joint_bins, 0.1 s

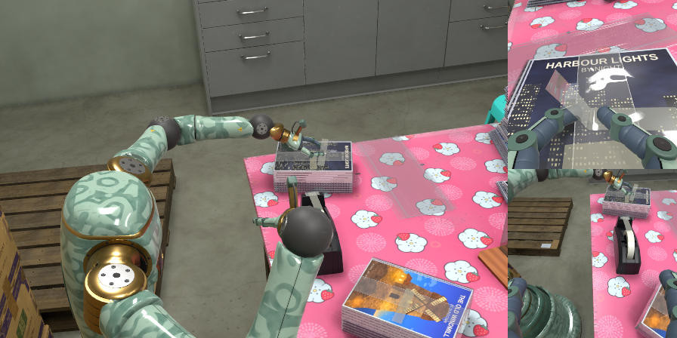R joints 86 55 -25 102 131 -94 64, 356 -153 315, 1 86 -50, 100 0 2, 83, tips 0 -49 96, 0 49 97. L joints 69 77 -64 84 -79 24 -120, 543 397 81, 87 -20 -46, -30 -94 -15, 8, tips 0 8 96, 0 -11 96. Torso joints 229. Camera 240 -869 873, 8 84 -54, 99 -14 -7

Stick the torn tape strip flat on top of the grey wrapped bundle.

128 128 128 128 128 128 128 255 128 128 128 128 128 128 128 128 128 128 128 128 128 50 128 128 128 128 128 128 128
